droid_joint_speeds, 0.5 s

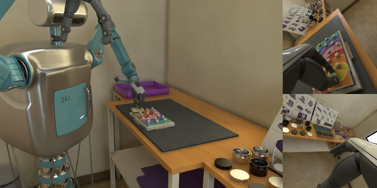R joints 123 52 -55 93 83 -115 36, 467 -322 474, 0 0 -100, 100 0 0, 96, tips 15 -12 123, 21 106 124, 4 106 125. L joints 37 128 -81 137 8 5 67, 251 417 69, 0 0 -100, -90 43 0, 3, tips 15 -33 124, 16 -57 125, 7 -45 63. Torso joints 269. Base. Camera 810 -779 496, -40 88 -26, 91 41 0

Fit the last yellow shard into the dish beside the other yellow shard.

[0.00, 0.00, 0.00, 0.00, 0.00, 0.00, 0.00, 0.00, 0.000, 0.000, 0.000, 0.000, 0.000, 0.000, 0.000, 0.000, 0.000, 0.03, -0.05, -0.03, -0.01, 0.00, -0.05, -0.01, 1.00, 0.000, 0.000, 0.000, 0.000, 0.000, 0.000, 0.000, 0.000, 0.000, 0.000, 0.000, 0.000, 0.000]
